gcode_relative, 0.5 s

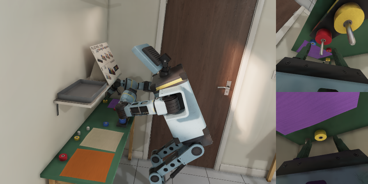R 663 -472 54, 49 -7 -87, 14 99 0, 72. L 416 -232 89, 24 -47 -85, 89 47 -1, 72. Base. Camera 162 1384 804, 10 -94 -33, -99 -13 9

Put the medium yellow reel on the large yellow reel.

T2 G91 G1 X17.6 Y36.3 Z43.4 A0.4 B0.3 C3.8 S71.9
